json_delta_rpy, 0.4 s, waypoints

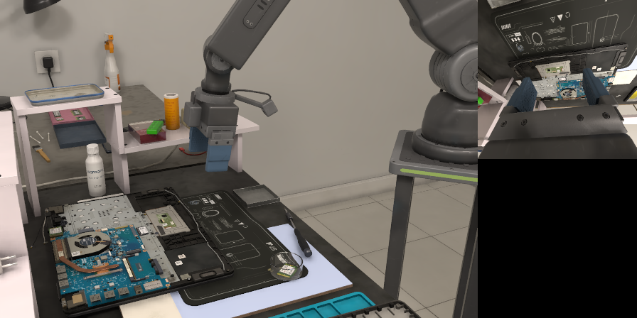R 404 125 152, 13 4 -99, -70 71 -6, 80. Camera 42 901 477, 34 -87 -36, -93 -36 0

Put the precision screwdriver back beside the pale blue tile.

{"done": true}
